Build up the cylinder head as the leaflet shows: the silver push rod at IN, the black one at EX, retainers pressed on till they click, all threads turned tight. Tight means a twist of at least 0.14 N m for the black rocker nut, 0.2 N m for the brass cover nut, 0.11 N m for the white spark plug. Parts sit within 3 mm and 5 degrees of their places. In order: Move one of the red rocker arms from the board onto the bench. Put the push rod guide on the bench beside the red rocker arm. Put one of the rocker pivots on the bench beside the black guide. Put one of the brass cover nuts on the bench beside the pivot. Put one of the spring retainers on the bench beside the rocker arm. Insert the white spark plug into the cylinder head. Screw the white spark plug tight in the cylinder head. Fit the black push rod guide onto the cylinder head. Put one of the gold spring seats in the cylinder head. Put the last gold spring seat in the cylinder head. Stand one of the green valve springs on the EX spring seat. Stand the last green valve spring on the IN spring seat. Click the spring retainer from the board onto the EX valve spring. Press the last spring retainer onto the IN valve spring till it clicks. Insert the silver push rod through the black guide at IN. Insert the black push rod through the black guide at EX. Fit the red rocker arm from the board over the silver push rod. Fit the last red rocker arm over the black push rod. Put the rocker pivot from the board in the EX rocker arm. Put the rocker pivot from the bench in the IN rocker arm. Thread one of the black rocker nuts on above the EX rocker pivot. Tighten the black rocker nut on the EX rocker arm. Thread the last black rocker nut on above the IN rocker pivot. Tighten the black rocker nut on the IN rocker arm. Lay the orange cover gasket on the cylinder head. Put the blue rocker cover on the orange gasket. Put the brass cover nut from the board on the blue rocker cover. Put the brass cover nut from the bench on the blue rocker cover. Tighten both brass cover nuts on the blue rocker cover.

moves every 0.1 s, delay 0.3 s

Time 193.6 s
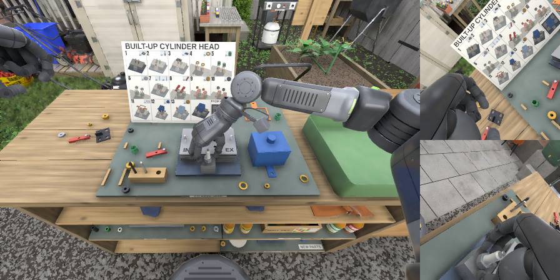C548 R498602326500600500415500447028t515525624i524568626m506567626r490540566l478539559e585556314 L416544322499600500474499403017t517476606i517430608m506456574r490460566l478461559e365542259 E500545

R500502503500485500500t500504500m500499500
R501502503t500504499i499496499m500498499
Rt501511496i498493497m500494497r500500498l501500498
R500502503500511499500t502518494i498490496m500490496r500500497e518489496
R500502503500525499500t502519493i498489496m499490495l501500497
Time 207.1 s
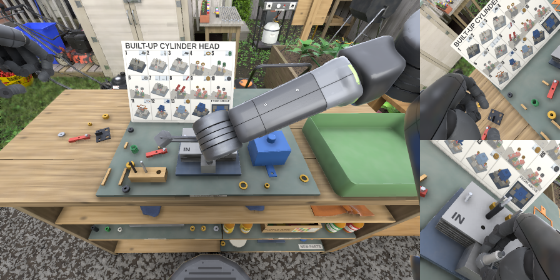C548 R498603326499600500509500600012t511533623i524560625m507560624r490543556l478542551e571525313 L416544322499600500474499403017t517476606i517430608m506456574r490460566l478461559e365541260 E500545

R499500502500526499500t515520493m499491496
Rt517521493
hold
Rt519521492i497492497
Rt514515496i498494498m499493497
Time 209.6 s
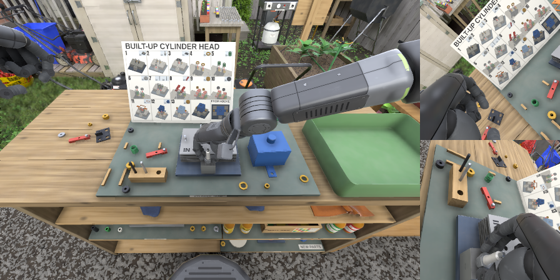C548 R497602326500600500411500545019t515529625i524563626m506562626r490540566l479539560e588522306 L416544322499600500474499403017t517476606i517430608m506456574r490460566l478461559e365541259 E500545

R501500504500502500500t501519494i498492497m499492496r500500497l500500497
R501501503500510500500t502525490i498488495m499489494
R500501502500520499500r500500497l501500497
R499501501499529499500t502523491i498486495m500491496r500500497l501501497e496490497
R499501502500535500500t503522492m500490496r500500497
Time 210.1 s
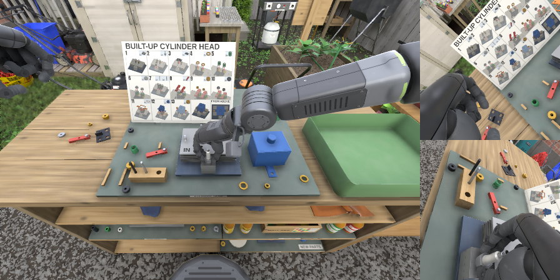C548 R498603326500600500409500542013t515532624i524562626m506559625r490540564l479539557e588522306 L416544322499600500474499403017t517476606i517430608m506456574r490460566l478461559e365541259 E500545

R499500502500536501500t506522493r500500497l500500498
R499500502500532501500r500500497l500500498
R499500503500519500500t510522492m499489495l500500498
hold
R499500502500502500500t513522492r499501498l500501499
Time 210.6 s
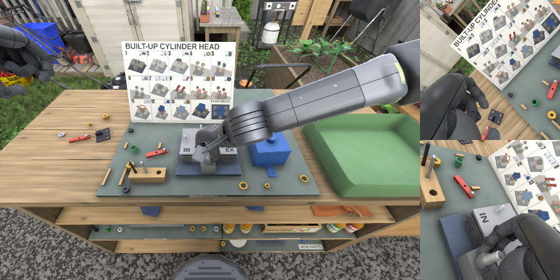C548 R498603326500600500446500584011t509534624i525559625m506559625r490540559l479539554e583523308 L416544322499600500474499403017t517476606i517430608m506456574r490460566l478461559e365541259 E500545

Re497489496
Rt514522492m500489495r500501499l500501499
hold
Rt516522492r500502499l500501499
hold
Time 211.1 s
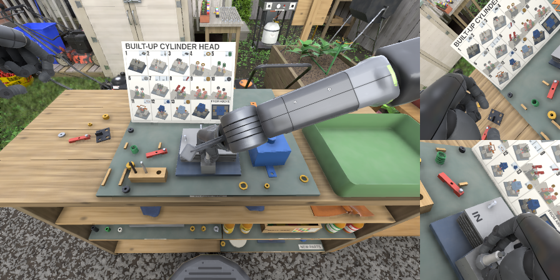C548 R498603326499600501452499588010t509534624i525559625m506559625r490541557l478541552e582523309 L416544323499600500474499403017t517476606i517430608m506456574r490460566l478461559e365541259 E500545

R498500502499500499500t508512497i498494498m499494498r500501500
R498500502499498499500t499500500i500499500m499500500r500499501l500499501
R498501501500498500500t500499500i500501500m500501500
R499501501t500499500i500502500m501502500
R499501501499495500500t501499500i500503500m501503500
R499501502499487500500t501498500i500503500m500503500
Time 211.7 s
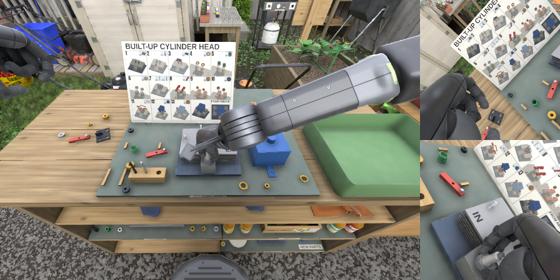C548 R498603326500600500450500586013t508532624i525559625m506559625r490542557l478541551e581522308 L416544323499600500474499403017t517476606i517430608m506456574r490460566l478461559e365541259 E500545

R500502502500478500500t504493500i500506500m500507500r500499502l501499502
R500502502500470499500t506494500i499505500r500499504l501499504e513487488
R500501502499467499500t506506500i499496500m500495500r500499509l501499507
R500500503499469499500t504507500i499496500m500495500r500500507
R500499504500476500500i499495500m500494500
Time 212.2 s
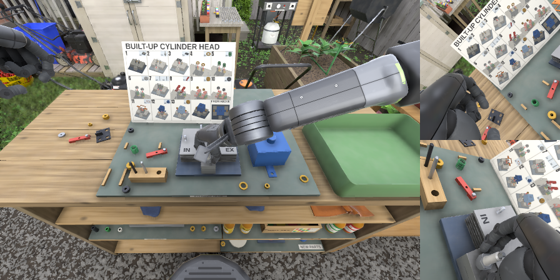C548 R498603326500600500427500568026t511525624i525566625m507567625r490540559l478540554e586522306 L416544322499600500474499403017t517476606i517430608m506456574r490460566l478461559e365541259 E500545

R500499504500487500500t501500500i499500500m500494500
Rt500503499i500499499m500498499
Rt500513496i499495498m499496497r500500498l500500499
R501500503500504500500t501518494i499492497m499494496r500500497l500500497
R500500503499513500500i499492498l501500497
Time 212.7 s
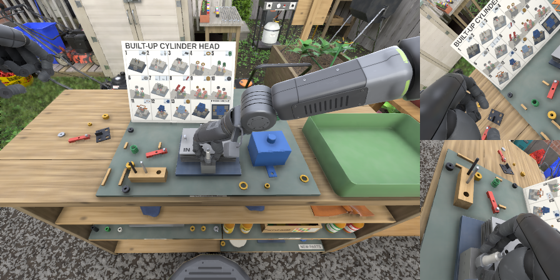C548 R497602326500600501408500539018t516529625i523563625m507560626r490540566l479539559e587521305 L416544322499600500474499403017t517476606i517430608m506456574r490460566l478461559e365541259 E500545

R499501501499523500500r500500497e498491496
R499501501500531500500t502516495i499491498m500494498r500500497l501501498e501503501
R499500502500535500500t504518494i498491497m500493497l500500498
R499500503500535500500t506520493i498490496m500491496r500500497l500500498
R498500503500528500500l500500498
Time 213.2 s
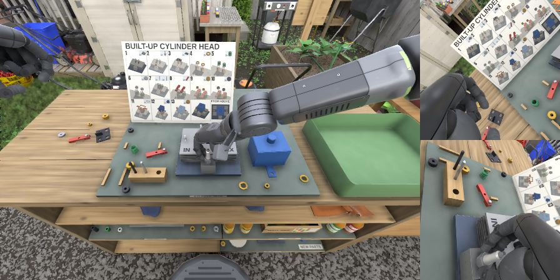C548 R498603326500600500420500560013t513532623i524561625m506560624r490540562l479539556e586520305 L416544322499600500474499403017t517476606i517430608m506456574r490460566l478461559e365541259 E500545

R498500502500516500500t509520493i498491497r500501497l500501498
R499500502t511520493l500501498
hold
Rt513520493r499501498l500501499
hold
